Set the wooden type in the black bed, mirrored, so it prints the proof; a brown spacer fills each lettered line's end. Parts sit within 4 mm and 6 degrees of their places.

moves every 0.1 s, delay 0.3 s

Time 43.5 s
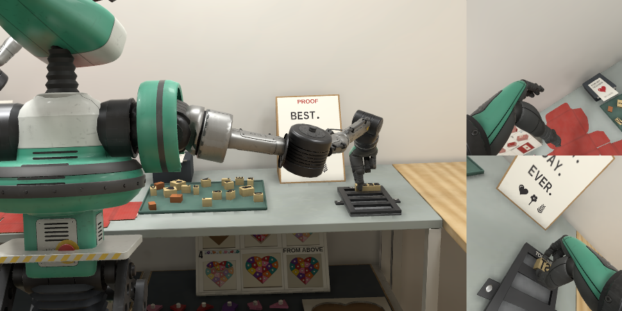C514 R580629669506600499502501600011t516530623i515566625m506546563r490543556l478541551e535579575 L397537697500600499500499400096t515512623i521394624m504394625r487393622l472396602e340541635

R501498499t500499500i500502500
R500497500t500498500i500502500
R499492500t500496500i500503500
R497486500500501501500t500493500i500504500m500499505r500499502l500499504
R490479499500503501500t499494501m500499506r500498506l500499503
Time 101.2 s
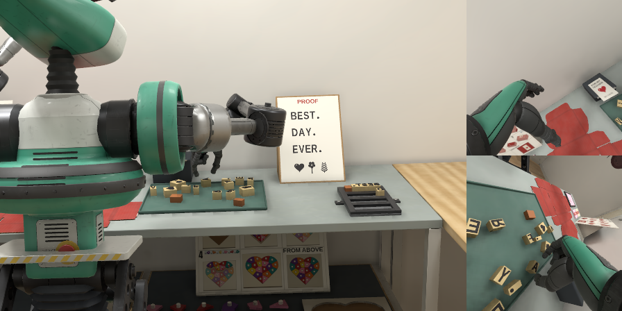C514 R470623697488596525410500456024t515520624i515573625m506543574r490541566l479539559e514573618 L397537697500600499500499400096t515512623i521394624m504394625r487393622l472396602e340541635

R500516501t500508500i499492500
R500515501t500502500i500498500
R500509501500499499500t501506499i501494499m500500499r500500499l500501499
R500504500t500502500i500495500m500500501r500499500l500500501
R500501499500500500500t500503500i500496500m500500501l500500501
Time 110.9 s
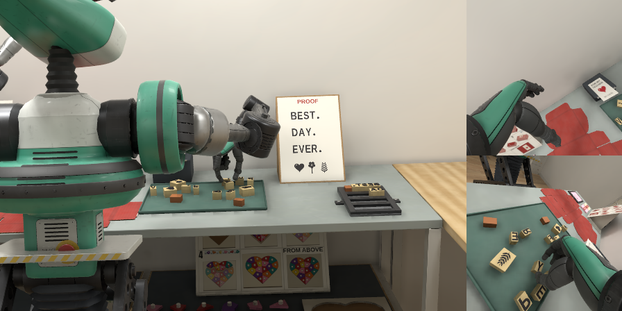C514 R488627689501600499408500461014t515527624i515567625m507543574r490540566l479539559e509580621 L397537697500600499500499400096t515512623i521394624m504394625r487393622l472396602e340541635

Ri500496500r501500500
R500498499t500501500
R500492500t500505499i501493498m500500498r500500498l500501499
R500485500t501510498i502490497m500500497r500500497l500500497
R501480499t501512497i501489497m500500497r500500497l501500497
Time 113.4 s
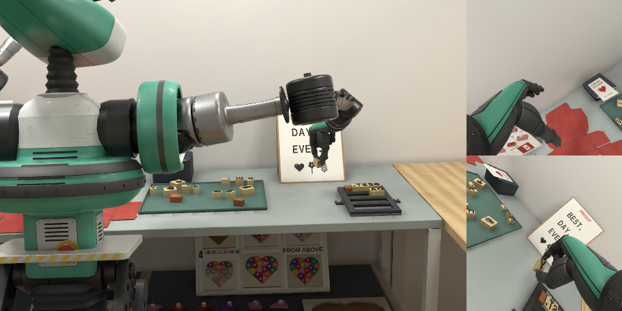C514 R553609667497598520471480594012t515528624i516564625m507545563r490543556l478542551e536550560 L397537696500600499500499400096t515512623i521394624m504394625r487393622l472396602e340541635

R537523485501509499500
R531526488
R524522491
R515516494e502513504
R508510496e501510501
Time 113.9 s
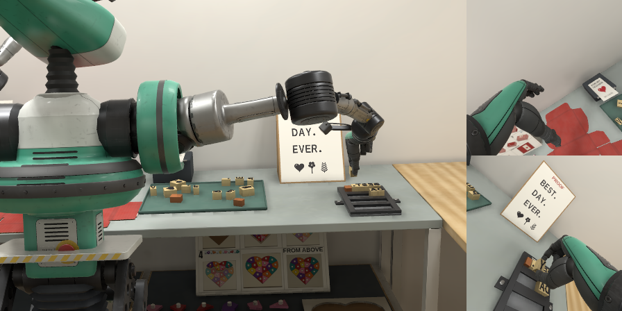C514 R575615659503597524499476597012t515528624i516564625m507545563r490543556l478542551e535548555 L397537697500600499500499400096t515512623i521394624m504394625r487393622l472396602e340541635

R503505498
hold
R500500500
hold
hold
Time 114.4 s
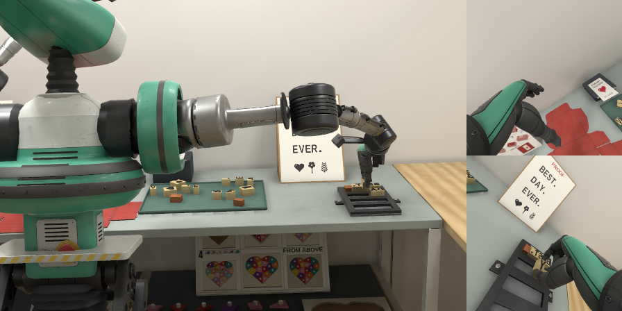C514 R581622657504597524499476597012t515528624i516564625m507545563r490543556l478542551e536554557 L397537697500600499500499400096t515512623i521394624m504394625r487393622l472396602e340541635

R499501501499501499500
R499504502
R499508502
R500512501
R500512500
R500509499
R500505496
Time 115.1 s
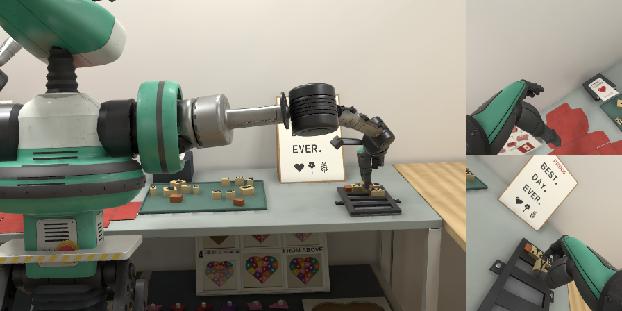C514 R581623658505597523500477597012t515528624i516564625m507545563r490543556l478542551e536555558 L397537697500600499500499400096t515512623i521394624m504394625r487393622l472396602e340541635

R499502494499500500500
R499500498494500500500
R499500502487500500500
R500501505484500500500t502510498
R500501505484500500500
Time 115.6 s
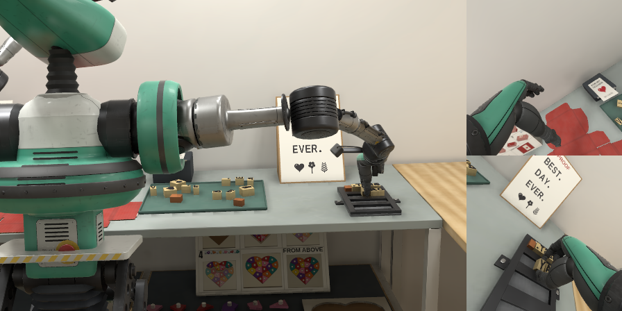C514 R581628657505597523500477597011t515529624i516564625m507545563r490543556l478542551e537556558 L397537697500600499500499400096t515512623i521394624m504394625r487393622l472396602e340541635

R502501504490500500500
R503501502
R503500501
R503500501500500501500
hold
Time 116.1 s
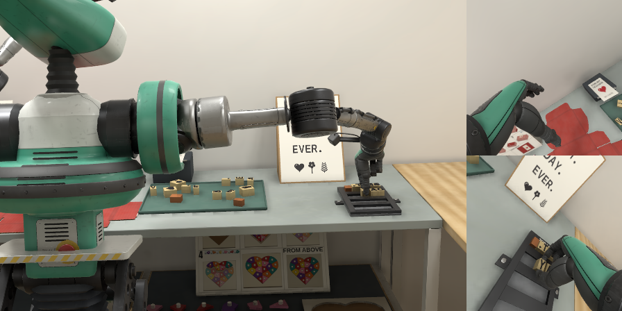C514 R581629658505600500500500600011t515529624i515565625m507545563r490543556l478542551e537558566 L397537697500600499500499400096t515512623i521394624m504394625r487393622l472396602e340541635

hold
hold
hold
Rt501506499i501494499
R500500500t499500500i500499500
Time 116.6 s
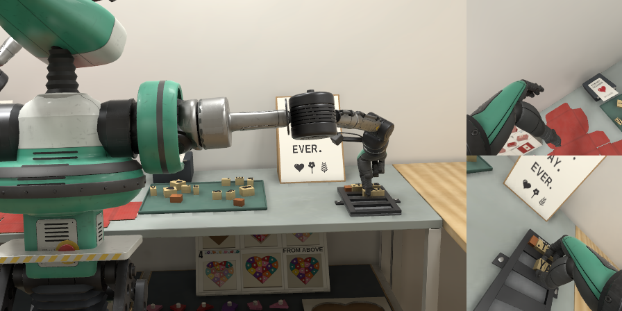C514 R583629658504600499500501600012t515528624i516564625m507545563r490543556l478542551e537559568 L397537697500600499500499400096t515512623i521394624m504394625r487393622l472396602e340541635

Rt500499500i500501500
R500499500t500499500i500502500
Rt500498500i500502500
R500497499t500497500i500503500
R499492498t500493500i500506500m500499504r500499504l500499503
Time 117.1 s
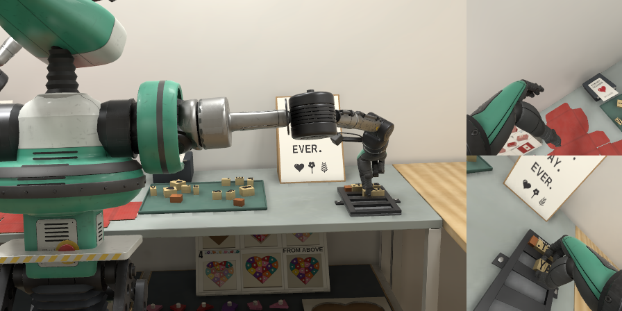C514 R583629658504600499500501600014t515527625i515565626m507545563r490543556l478542551e537559568 L397537697500600499500499400096t515512623i521394624m504394625r487393622l472396602e340541635

R498486497i500506500m500500506
R494479494t500497500m500500506r500497504l501498506
R489476492500500501500m499500506r500499505l500499503
R483482489m499499505r500499505l500500503e497485480
R477492487r500501503l500500502e496485478
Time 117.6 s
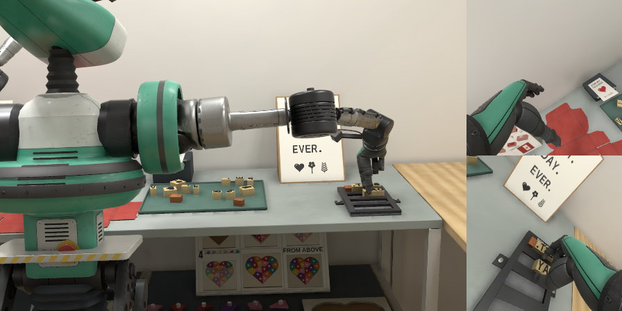C514 R582626658505600499500501600023t515521625i515572626m507544567r490542559l478541553e537558566 L397537697500600499500499400096t515512623i521394624m504394625r487393622l472396602e340541635

R472499485r500500502
R469501484
R468500484l501500501
R467499486r500500501
R467500488500496501500
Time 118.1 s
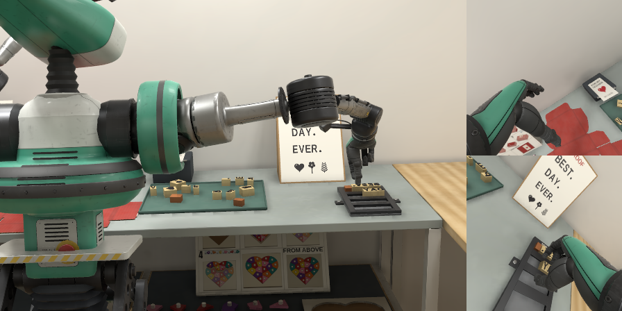C514 R572619652504600499500501600024t515520625i516574626m506543574r490541565l478540558e535549556 L397537697500600499500499400096t515512623i521394624m504394625r487393622l472396602e340541635

R468500490500490501500l500499501
R468500493500482501500
R468501494500475501500
R468501496499470501500
R468500498499466501500
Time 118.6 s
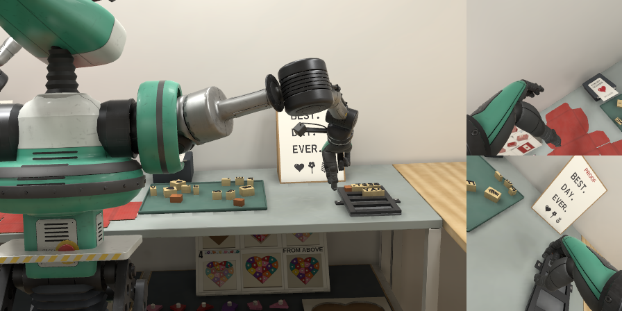C514 R555619644504600500493501600024t515520625i516574626m506543574r490540566l479540559e531541546 L396537697500600499500499400096t515512623i521394624m504394625r487393622l472396602e340541635

R468500501499463501500
R468500503499463501500
R468500506499463501500
R468500507499463501500
R468500509499464501500
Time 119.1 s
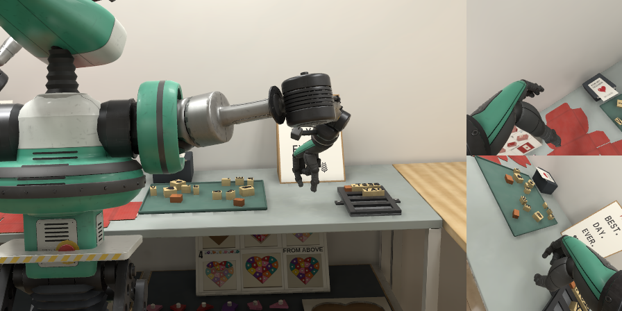C514 R538619642504600501441501581024t515520625i516574626m506543574r490540566l479539560e533548545 L397537696500600499500499400096t515512623i521394624m504394625r487393622l472396602e340541635

R468500511499464501500
R468500513499464501500
R468500515499464501500
R468500517499464500500
R468500518499464500500
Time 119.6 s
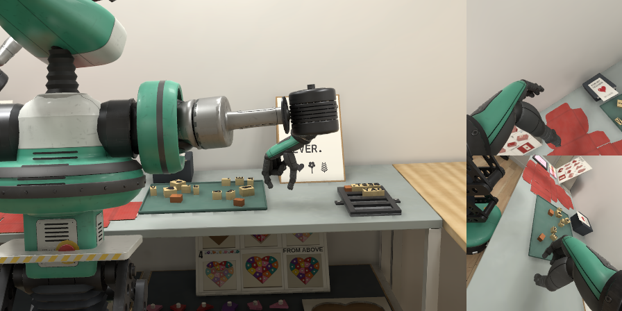C514 R521619645501600502404501527024t515520625i516574626m506543574r490540566l479539560e537556559 L397537696500600499500499400096t515512623i521394624m504394625r487393622l472396602e340541635

R468500520499464500500
R468500522499464500500
R470500522499466499500
R472500522500468499500e478510548
R477503519500473499500e479505540
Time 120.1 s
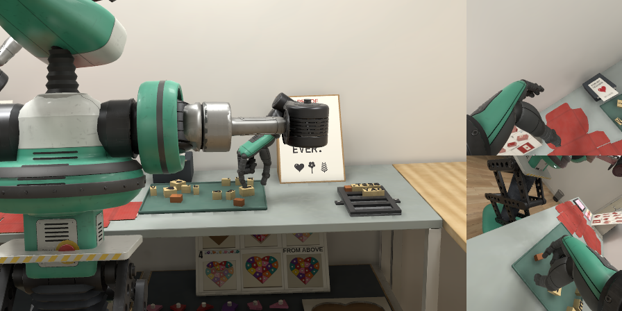C514 R504619654499600501408500461024t515520625i516574626m506543574r490540566l479539560e535568584 L397537697500600499500499400096t515512623i521394624m504394625r487393622l472396602e340541635

R483505515500479499500
R489508509500485499500
R494508506500491500500
R497506502500496500500
R499502500
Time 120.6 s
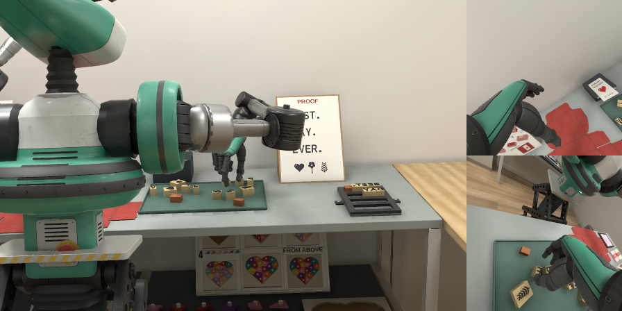C514 R491620664500600500441500419024t515520625i516574626m506543574r490540566l479539560e524573607 L396537697500600499500499400096t515512623i521394624m504394625r487393622l472396602e340541635

hold
R500499500500500500500
hold
R500501500t500504500i499497500
R501509500t500506500i499491500
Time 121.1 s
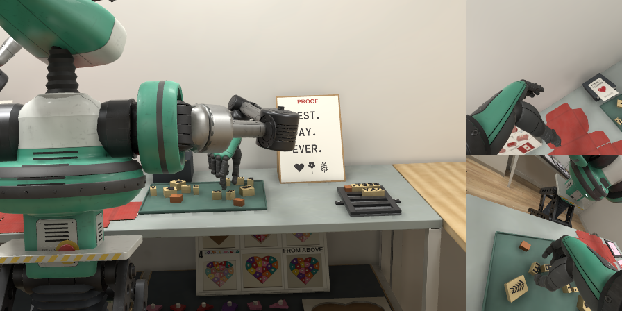C514 R489623665500600500449500414024t515520625i516574626m506543574r490540566l479539560e521574610 L397537697500600499500499400096t515512623i521394624m504394625r487393622l472396602e340541635

R502516501t500506500i500494500
R501515501499500500500t500505500i500493500
R500510500t500505500
Rt500504499i500494499r500500499
R500501500t501508497i502490497m500500498r500500497l500501498
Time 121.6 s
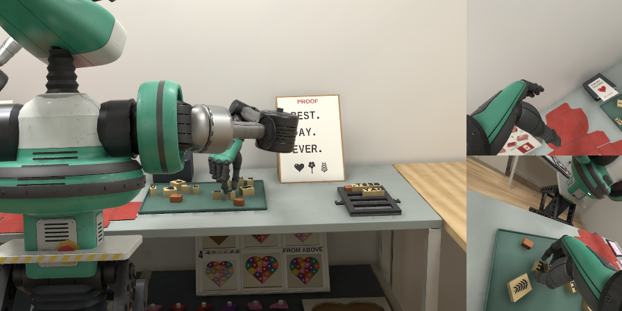C514 R490627666500600500449500414015t515526625i515567626m506543574r490540566l479539560e521576610 L397537697500600499500499400096t515512623i521394624m504394625r487393622l472396602e340541635

Rt501510497i502488496m500500497l501500497
R500498500t501511497m500500497r500500497l501501497
R499492500t501512497m500500497r500500497l501501498
R500485500m500500497r500500497l500500498
R501480499m500500497r500500497l500500498e503489499
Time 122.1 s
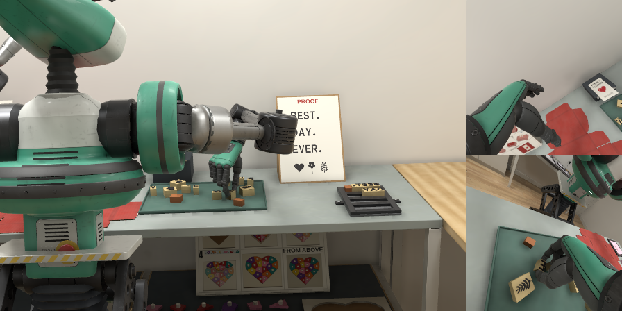C514 R490629666500600499449499414011t515528624i516564625m506543572r490540564l479539558e520577610 L397537697500600499500499400096t515512623i521394624m504394625r487393622l472396602e340541635

R504478498500501500500e505484497
R511480497500505501500i501489497m500500497r500501497l500501498
R520485496499511501500
R530492494499518502500t501512497m500500497l500501498
R538498491499524502500m500501498r499501498l500501498
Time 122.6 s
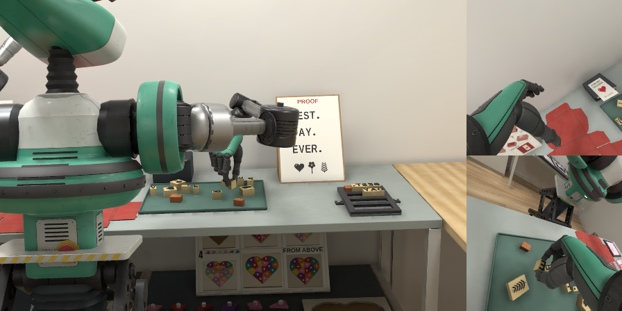C514 R491620666500600500448500415011t515528624i516564625m506543567r491540559l479540554e522572610 L397537697500600499500499400096t515512623i521394624m504394625r487393622l472396602e340541635

R544500489499530502500
R548499489499534503500
R549499489499536504500
R549500489500536503500
R549499489501536503500
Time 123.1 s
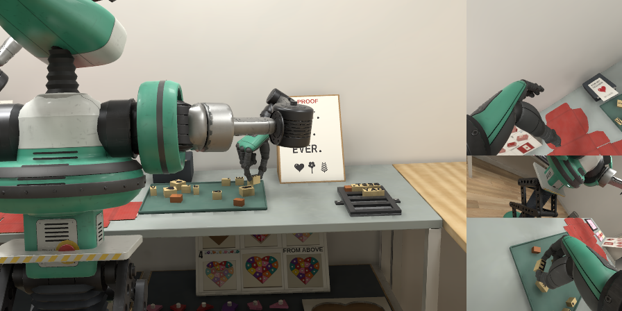C514 R509617662496600498417496444011t515528624i515564625m506544564r490542556l478542551e529570599 L397537697500600499500499400096t515512623i521394624m504394625r487393622l472396602e340541635

R549499488501536503500
R549499488501536503500
R548500488502536503500
R548500488502536502500
R548499487503535502500
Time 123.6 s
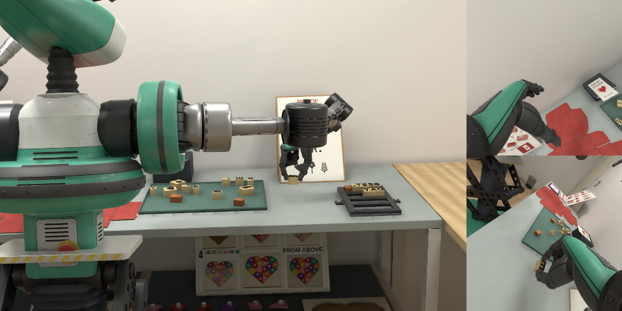C514 R535617657489599503401489507011t515528624i515564625m506544564r490542556l478542551e535567582 L397537697500600499500499400096t515512623i521394624m504394625r487393622l472396602e340541635

R548499487503535502500
R548500487503536501500
R547500488503536501500e499492475
R546499487504536500500e498492474
R544499488504534500500
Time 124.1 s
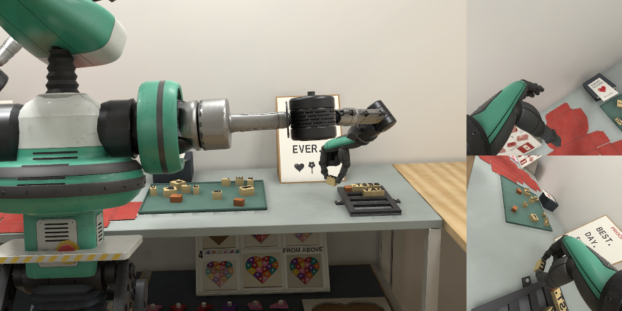C514 R561617652489599513427483566011t515528624i515564625m506544564r490542556l478542551e537560568 L397537697500600499500499400096t515512623i521394624m504394625r487393622l472396602e340541635

R540501489503532500500e497496481
R531506492503527499500e498502484
R524509494503522499500e498503487
R515510496502515499500e499506491
R508509498501509499500
